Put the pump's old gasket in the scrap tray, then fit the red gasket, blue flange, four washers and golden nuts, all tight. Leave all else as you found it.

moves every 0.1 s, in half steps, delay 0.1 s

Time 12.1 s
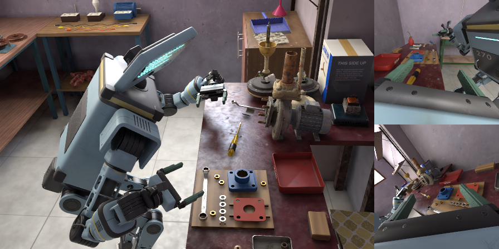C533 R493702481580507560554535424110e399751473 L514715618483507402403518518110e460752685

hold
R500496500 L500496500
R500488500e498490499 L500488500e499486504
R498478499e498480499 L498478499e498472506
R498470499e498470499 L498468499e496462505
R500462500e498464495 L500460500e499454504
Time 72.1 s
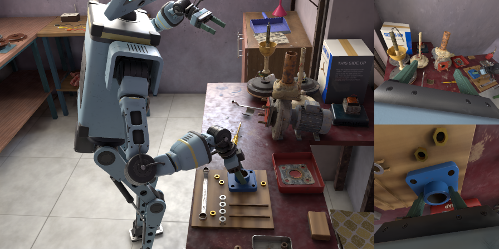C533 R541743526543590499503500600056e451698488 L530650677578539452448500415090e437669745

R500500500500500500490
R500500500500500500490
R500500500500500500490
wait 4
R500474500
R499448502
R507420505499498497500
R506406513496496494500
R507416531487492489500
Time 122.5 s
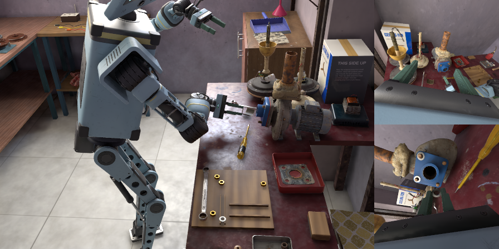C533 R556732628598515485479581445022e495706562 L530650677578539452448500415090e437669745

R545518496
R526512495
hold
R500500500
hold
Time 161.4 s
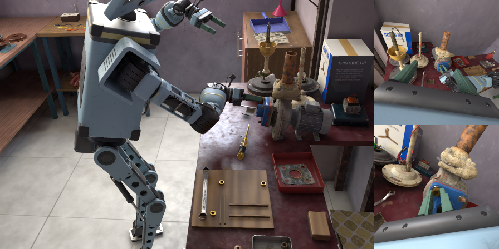C533 R574717628598515487494459409018e505697560 L530650677578539452448500415090e437669745

R502498501605518484500
R500498500607518484500
R500498500610518483500
R500498500610518483500
R501498498608518483500
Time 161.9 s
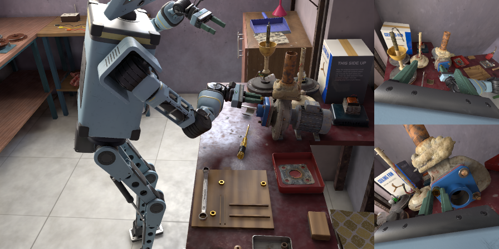C533 R574717628598515486481547414018e496704562 L530650677578539452448500415090e437669745

R501498498610518483500e475516509
R501498498609518485500
R501498498607518484500
R501498498607518484500
R501498498609518485500
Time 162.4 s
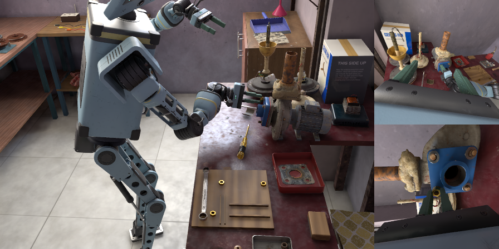C533 R574716628598515487485599499018e488709565 L530650677578539452448500415090e437669745

R501500496607518484500
R501500496596518486500e481510510
R501500496566512492500
R501500498534506496510
R501500498496500500509
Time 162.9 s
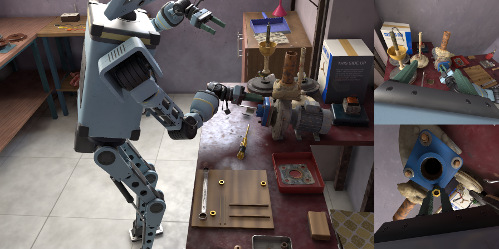C533 R574716628598515487497576565024e483712568 L530650677578539452448500415090e437669745

R498502499461494506500
R497504501426488512500
R499502502402484515500
R500502500393484516500
R500500500391482515500e533482487
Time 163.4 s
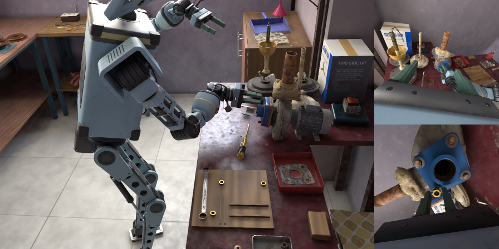C533 R574716628598515486485599501027e488710565 L530650677578539452448500415090e437669745

R500500500390482517500
R500500500390482517500
R500502500393484516500
R500500500391484515500
R500500500391482515500e534474490
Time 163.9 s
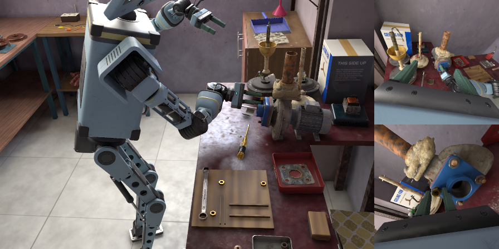C533 R574717628598514486480549415027e496705563 L530650677578539452448500415090e437669745

R500500500392482517500
R501498498392484517500
R500498500391482515500
R500498500395482514500
R500500500404484514500
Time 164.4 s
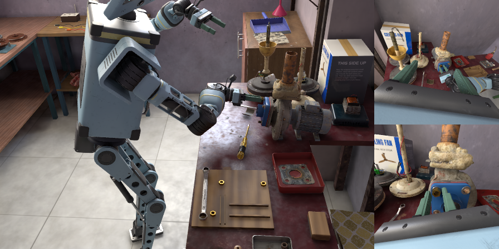C533 R574717627598514487495451413027e504697560 L530650677578539452448500415090e436669745

R500500500431490511500
R501500498463496507487
R500498500503500499500
R500500500539506494500
R500500500573512490500e485518500
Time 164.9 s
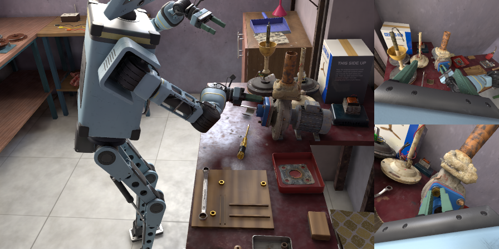C533 R574717628598514487499435424018e505696560 L530650677578539452448500415090e437669745

R500500500598516487500
R500500500607518484495
R500500500610518483500
R500500500610518483500
R500500500609518485500
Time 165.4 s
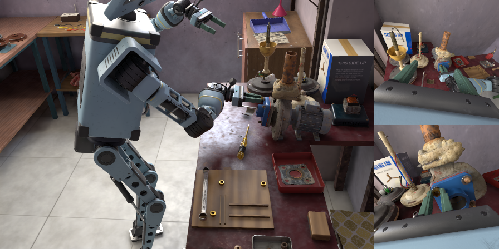C533 R574717628598515486482536409018e498703562 L530650677578539452448500415090e437669745

R500500500609518485500e473518509
R500500500609518485500
R500500500609518485500
R501500498609518485500
R501500498609518485500
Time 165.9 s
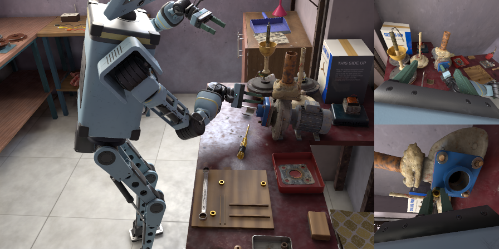C533 R574717628598515487483598487018e490708564 L530650677578539452448500415090e437669745

R501500498609518485500e476512512
R501500498605518486500
R501500498596516486500
R501500498568512491500
R501500498536506495510
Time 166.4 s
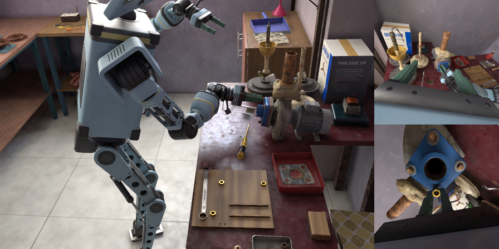C533 R574716628598515487496579561018e483711568 L530650677578539452448500415090e437669745

R501500498490500503509
R500500500450492508500
R499500502418486513500
R499500502400484514500e531488487
R500500500393484516500
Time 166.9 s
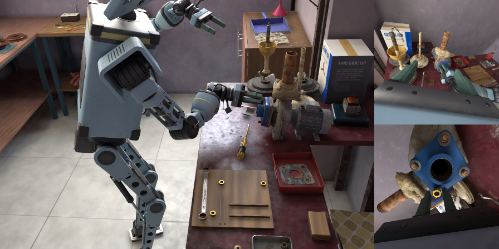C533 R574716628598515486487598515027e487710566 L530650677578539452448500415090e437669745

R500502500390484517500
R500500500390482517500
R500500500390482517500
R500500500391482515500e533478487
R500500500391482515500
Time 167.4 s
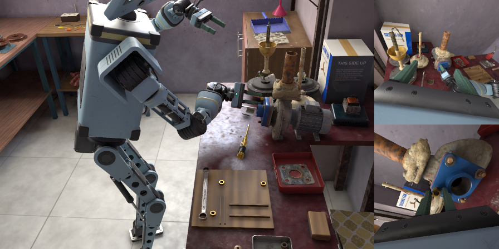C533 R574717628598515486480560423027e495705563 L530650677578539452448500415090e437669745

R501500498390482517500
R501500498392484517500
R500500500391484515500
R500500500393482516500e533470494
R501498498395482516500
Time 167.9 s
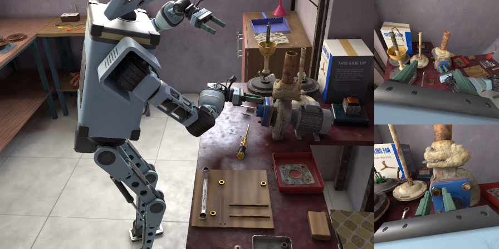C533 R574717627598514486494454411027e503699561 L530650677578539452448500415090e437669745

R500498500406484514500
R500500500442492509500
R500500500480498503500
hold
R500500500500500500487
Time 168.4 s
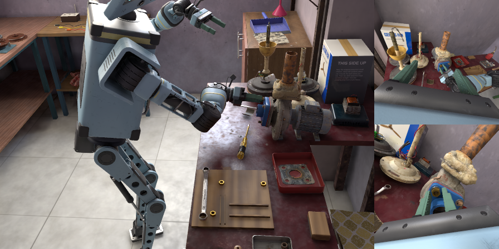C533 R574717627598514486502426433027e507695560 L530650677578539452448500415090e437669745

hold
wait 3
R500498500501500498495
hold
hold
R500498500520504497500
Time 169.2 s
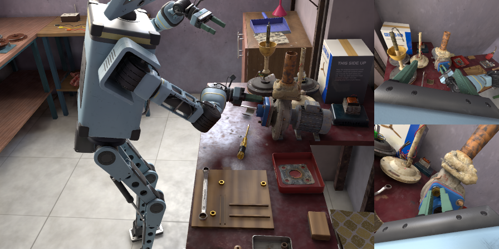C533 R574717627598514486502426433018e507695560 L530650677578539452448500415090e437669745

R500498500543506494500
R500498500574512488500
R500500500596516486500
R500500500605516484500
R500500500608518483500
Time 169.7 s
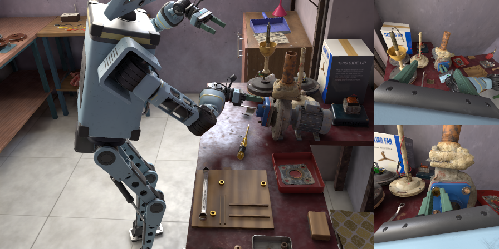C533 R574717628598515487488487401018e501701561 L530650677578539452448500415090e437669745

R500498500610518483500e474522507
R501498498609518485500
R501498498609518485500
R501498498610518483500
R501498498610518483500
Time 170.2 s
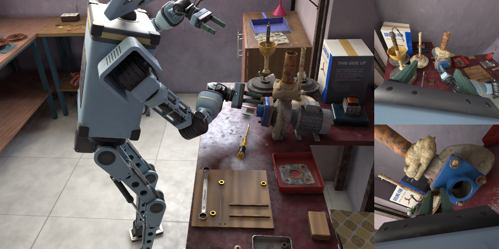C533 R574717628598515487480579442018e493707563 L530650677578539452448500415090e437669745

R501498498609518485500
R501500498607518484500e475512514
R501500498607520484500
R501500498605518486500
R501500498596516486500
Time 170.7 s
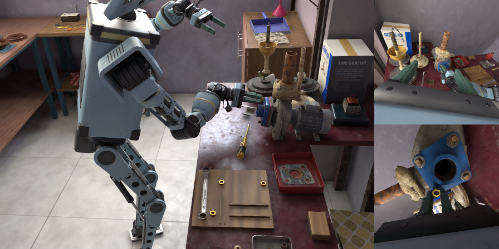C533 R574716628598515487491592538018e485711567 L530650677578539452448500415090e437669745

R501500498568512491500
R501500498534506496510
R501500498495500502509
R501500498461494506500
R499502502427488510500e525492486
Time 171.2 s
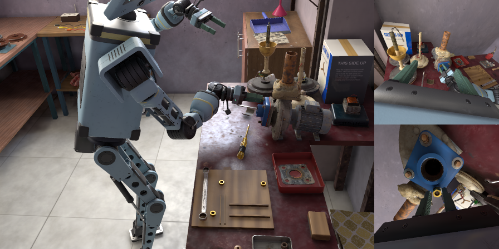C533 R574716628598515486495583555027e483711568 L530650677578539452448500415090e437669745

R499502502402484515500
R500500500393482516500
R500498500391482515500
R500502500390484517500
R500502500390484517500e532478489
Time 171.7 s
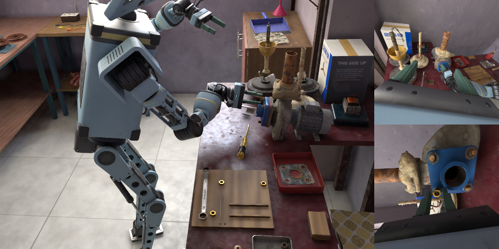C533 R574717628598515486480585452027e491708564 L530650677578539452448500415090e437669745

R500500500393482516500
R500500500391482515500
R500502500390482517500
R500500500390484517500
R501498498391484515500
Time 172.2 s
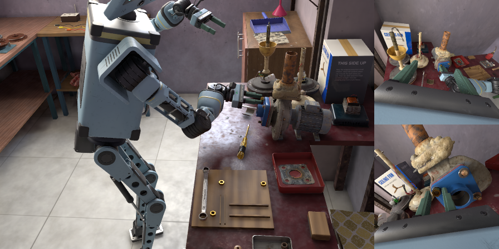C533 R574717628598514486484510402027e499702562 L530650677578539452448500415090e437669745

R500498500393482516500e533470492
R500500500395484516500
R501500498403486516500
R500500500431488511500
R500498500464494505487
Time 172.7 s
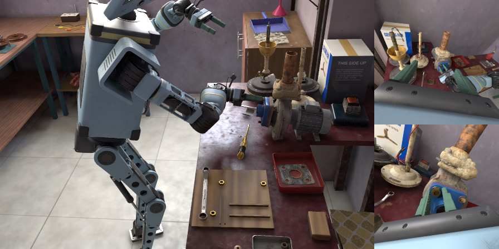C533 R574717627598515487501429430027e506695560 L530650677578539452448500415090e437669745

R500500500503500499500
R500502500538506496500
R500500500573512490500
R500500500598516485500
R500500500607518484495
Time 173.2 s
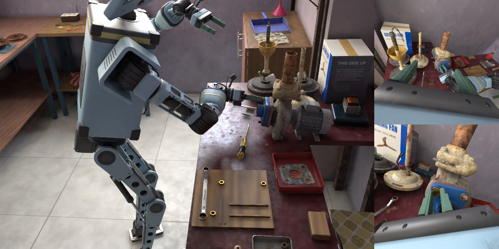C533 R574717628598514486492465407018e502699561 L530650677578539452448500415090e437669745

R500500500609518485500
R500500500609518485500e474522505
R500500500610518483500
R500500500610518483500
R500500500609518485500
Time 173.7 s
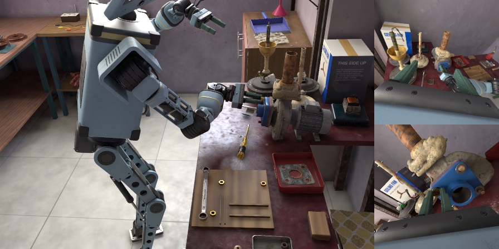C533 R574717628598514486480563425018e494705563 L530650677578539452448500415090e437669745

R501500498609518485500
R501500498609518485500
R501500498609518485500e474514511
R501500498607518484500
R501500498605518486500
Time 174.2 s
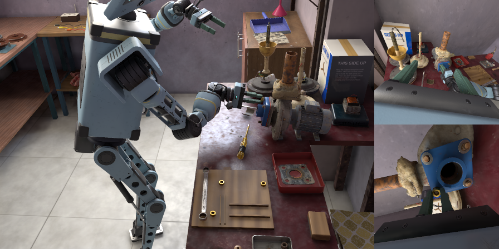C533 R574717628598515486488598517018e487710566 L530650677578539452448500415090e437669745

R501500498598516487500
R501500498570512491500
R501500498536506495510
R501500498488498502509
R500500500448492507500e519492490
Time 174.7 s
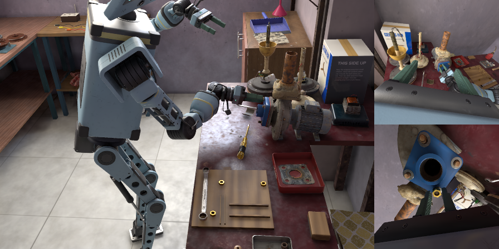C533 R575716628598515486495583555027e483712568 L530650677578539452448500415090e437669745

R499500502418488513500
R499500502400484514500
R499502502393482516500
R500500500390482517500
R500500500390484517500e533482487
